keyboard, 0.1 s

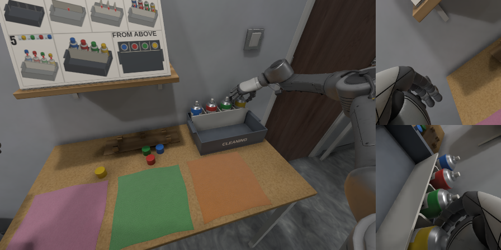R 288 409 733, -1 90 44, -100 0 -2, 65, tips 12 11 134, 24 92 135, 7 91 136, -12 91 131. L -496 297 230, -13 99 -6, 40 -1 -92, 69, tips 12 -8 134, 25 -93 135, 6 -93 135, -11 -94 131. Base. Head -15 38. Camera 546, 0 62 79, 100 0 0

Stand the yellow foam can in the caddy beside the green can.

R> r2
